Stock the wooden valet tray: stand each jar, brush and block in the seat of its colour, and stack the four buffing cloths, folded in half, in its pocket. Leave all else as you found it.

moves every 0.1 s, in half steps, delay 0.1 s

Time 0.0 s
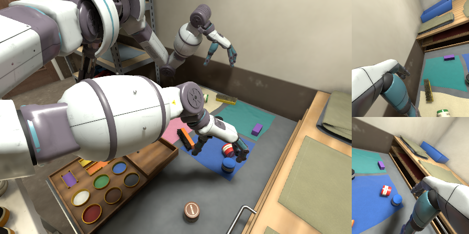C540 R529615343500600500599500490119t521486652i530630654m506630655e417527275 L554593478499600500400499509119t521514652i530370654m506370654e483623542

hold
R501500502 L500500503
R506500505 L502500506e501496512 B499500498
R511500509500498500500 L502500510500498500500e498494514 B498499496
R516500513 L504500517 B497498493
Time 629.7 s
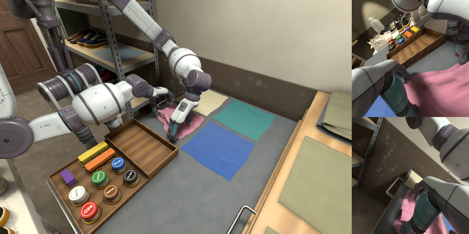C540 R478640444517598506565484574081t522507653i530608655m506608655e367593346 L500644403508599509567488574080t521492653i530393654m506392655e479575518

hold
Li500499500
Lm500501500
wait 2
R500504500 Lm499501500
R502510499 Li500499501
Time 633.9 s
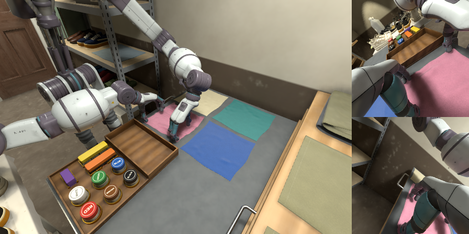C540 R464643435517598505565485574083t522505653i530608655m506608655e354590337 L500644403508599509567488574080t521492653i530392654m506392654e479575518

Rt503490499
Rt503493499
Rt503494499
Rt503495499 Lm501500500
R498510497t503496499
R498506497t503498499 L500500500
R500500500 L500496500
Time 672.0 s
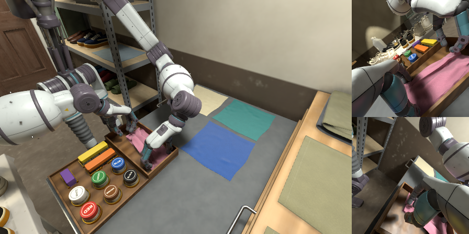C540 R437635394505599489568504573022t522536653i529578654m506580654e327568312 L475642362494600495579508561080t521492653i530392655m506392654e475583484

Rt500507498i500496499m500498499
Rt499499501i500502501m500500501
Rm500501501
Ri500504501
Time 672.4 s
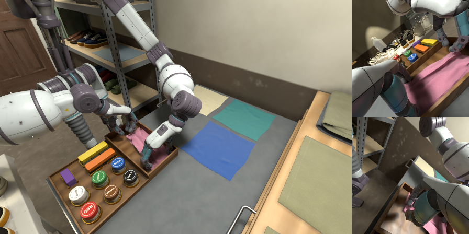C540 R437635394505599489568504573014t522542652i530575654m506578653e327568312 L475642362494600495579508561080t521492653i530392655m506392654e475583484

hold
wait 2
Lt503500500
R503500500503500500500
R506500501504500502500
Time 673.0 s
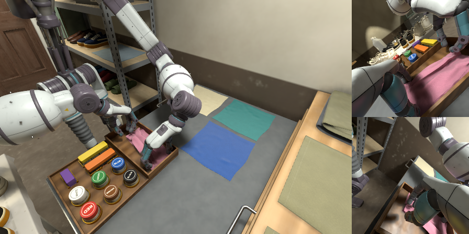C540 R437635394505599489568504573022t521537654i530579655m506579654e327568312 L475642362494600495579508561080t521492653i530392655m506392654e475583484

R508500501505500504500
R512500504505498504500
R515502504508498504500 Lt502499500
R515504504511500505500
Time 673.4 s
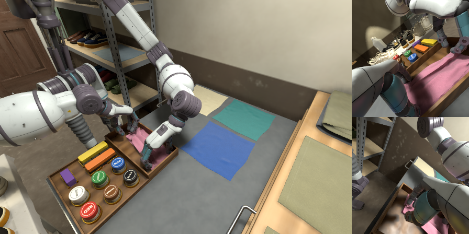C540 R438635395503600493567503574022t521537654i530579655m506579654e329568312 L475642362494600495579508561080t522492653i530392655m506392654e475583484

R514506502511500505500
R511508502
R508514501504500502500
R504516502
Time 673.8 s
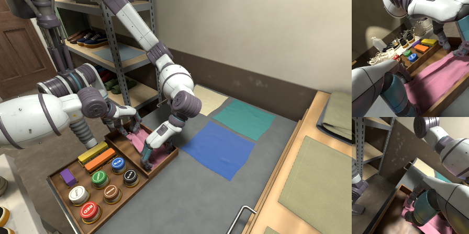C540 R441637396500600499567501574022t521537654i530579655m506579654e332568311 L475642362494600495579508561080t522492653i530392655m506392654e475583484

R503516500
R500514500
R500514500
R500510500
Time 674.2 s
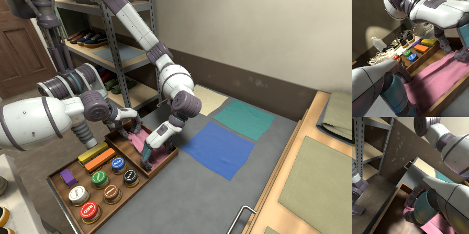C540 R441640396500600499567501574022t521537654i530579655m506579654e333569312 L475642362494600495579508561080t522492653i530392655m506392654e475583484

R500506500
R500504500 Lt501499500
hold
hold
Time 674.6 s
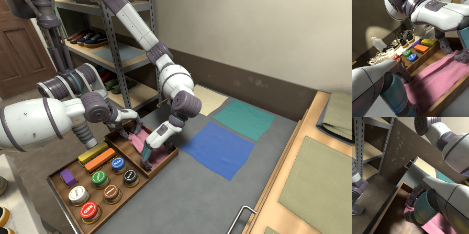C540 R441641396500600499567501574022t521537654i530579655m506579654e332570313 L475642362494600495579508561080t522492653i530392655m506392654e475583484

hold
R500502500
R500508500
R500514500
R500516500
R500514500
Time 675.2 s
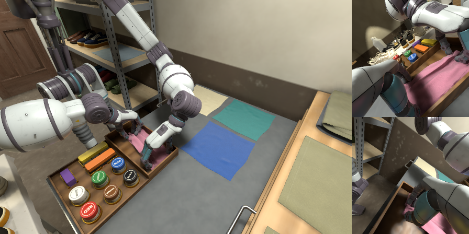C540 R441642396500600499567501574022t521537654i530579655m506579654e332570313 L475642362494600495579508561080t522492653i530392655m506392654e475583484

R500510500
hold
R499506498i500502500
Ri500502501
Rt501500500
Rt501500499i500502501
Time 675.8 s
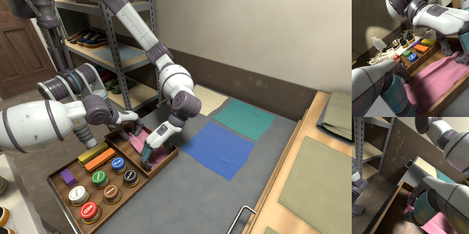C540 R441643396500600500567500574022t521537654i530578654m506579654e332570313 L475642362494600495579508561080t521492653i530392655m506392654e475583484

hold
Lt501499501
Ri501503501
Rt500498501i501506501m500503501
R497506495t500494501i501511501m500506501
R495504493t500491500i500516500m500510500
R494504495t500489500i500520500m500514500
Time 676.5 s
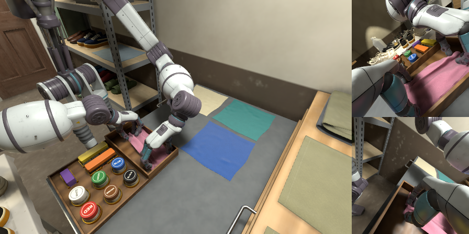C540 R441643396500600500567500574025t521535653i530580654m506581655e332570313 L475642362494600495579508561080t521492654i530392655m506392654e475583484

R497504495t500489500i500521500m500517500 Lt501499500
R497504495t500489500i500521499m500518499
R495504493t500492500i500516499m500514499
R494504495m500509499 Lt501499499
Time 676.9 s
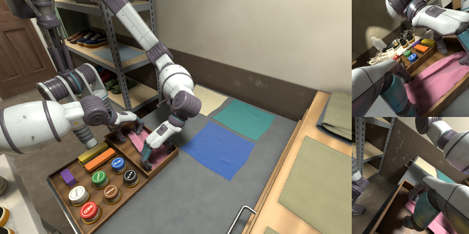C540 R440643395500600500567500574059t521522653i530603654m506599654e331569312 L475642362494600495579508561080t521492654i530392655m506392654e475583484

R495502493i500502500
R495504493i500498501m499501501
R495504493i500495501m499498501
R495504493i500493501m499496501
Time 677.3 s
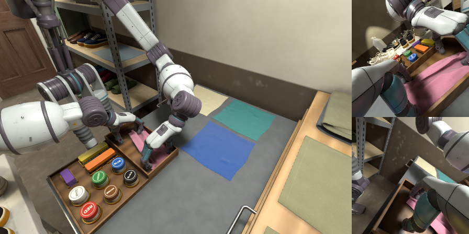C540 R439644394500600500567500574072t521517653i530611654m506608653e330568312 L475642362494600495579508561080t521492653i530392655m506392654e475583485

R494504492i500492501m500495501
R493506493i500491500m500494501 Lt501499501
R493506493500500503500i500492500m500495501
Ri500493500m500495501
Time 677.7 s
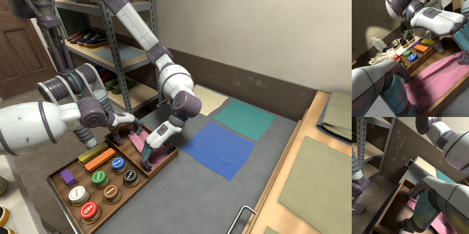C540 R439643393501600500567499574067t521517653i530604655m505603654e329567311 L475642362494600495579508561080t521492653i530392655m506392654e475583485

Ri500495500
Rm501497500
hold
Rm501498500
hold
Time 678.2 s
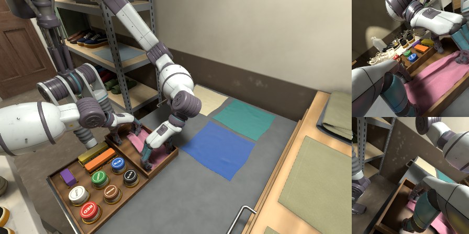C540 R438643392500600500567499574061t521517653i530597654m506598654e329567311 L475642362494600495579508561080t521492653i530392655m506392654e475583484

hold
Ri501500500
R500498500500500500500 Lt502500500
R499492498498500501500
R500490497i500501501
Ri499501500m499501500
Ri499501500 Lt501499500
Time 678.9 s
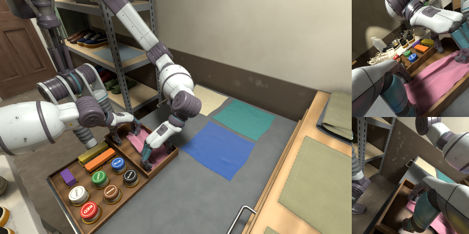C540 R438642392500600500567500574061t521517653i530598655m506598655e329567310 L475642362494600495579508561080t522493653i530392655m506392654e475583484

Rm500502500
Rm500501500
Rt500502500i500498500m500498500
R499500498t500505500i500495500m500494500
R495498496500500503500t500509500i500491500m500491500
